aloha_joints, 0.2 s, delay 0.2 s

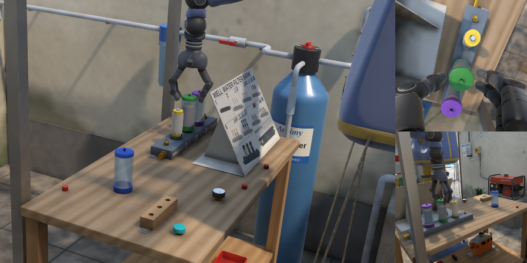R joints 88 52 -105 88 -73 -1 113, 799 -446 176, 0 0 -100, 97 23 0, 64, tips 0 -44 176, 15 42 178, -15 43 178. Torso joints 876. Base. Camera -21 1427 798, 36 -87 -35, -91 -41 8
[1.545, 0.906, -1.841, 1.542, -1.276, -0.015, 1.978, 0.42, 0.000, -0.044, 0.176, 0.015, 0.042, 0.178, -0.015, 0.043, 0.178, 0.876, 0.000, 0.000, 0.000]

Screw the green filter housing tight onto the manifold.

[1.587, 0.894, -1.920, 1.540, -1.236, 0.015, 1.182, 0.42, 0.000, -0.044, 0.176, 0.015, 0.043, 0.178, -0.015, 0.043, 0.178, 0.880, 0.000, 0.000, 0.000]
